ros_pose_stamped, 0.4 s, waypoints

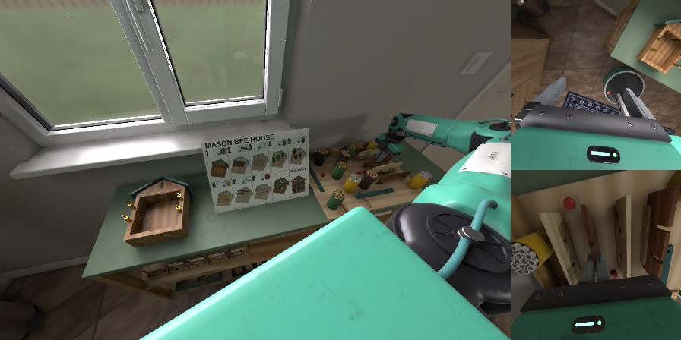R 369 -873 59, 0 0 -100, -96 27 0, 5. L 492 504 443, 0 0 -100, 0 -100 0, 110. Base. Head -28 48. Camera 123 -39 657, 59 -32 -74, -48 -88 0
right_pose: {position: {x: 0.3686, y: -0.8727, z: 0.0594}, orientation: {x: 0.603, y: -0.798, z: 0.001, w: 0.001}}
right_gripper: {position: 0.0053}
left_pose: {position: {x: 0.4917, y: 0.5044, z: 0.4432}, orientation: {x: -1.000, y: 0.000, z: 0.001, w: 0.000}}
left_gripper: {position: 0.1100}
base: {forward: 0.0000, left: 0.0000, turn_left: 0.000}
head: {pan: -0.497, tilt: 0.835}

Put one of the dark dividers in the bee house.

right_pose: {position: {x: 0.3737, y: -0.8487, z: 0.1837}, orientation: {x: 0.603, y: -0.798, z: 0.002, w: 0.000}}
right_gripper: {position: 0.0000}
left_pose: {position: {x: 0.4912, y: 0.5048, z: 0.4432}, orientation: {x: -1.000, y: 0.000, z: 0.000, w: 0.000}}
base: {forward: 0.0000, left: 0.0002, turn_left: 0.000}
